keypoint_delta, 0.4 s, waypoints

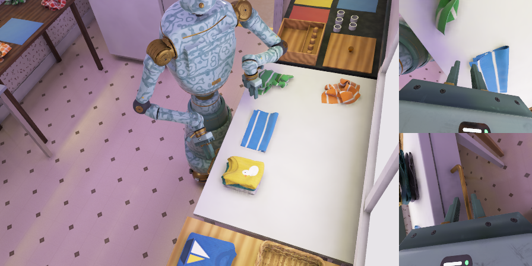R -117 1534 1030, 33 66 -67, -72 64 28, 27. L 135 1394 1312, 9 98 -15, 56 -17 -81, 26. Base. Camera 2279, -9 79 61, 99 11 0

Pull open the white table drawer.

R511522477500501501500501501 L500500500 B500500500
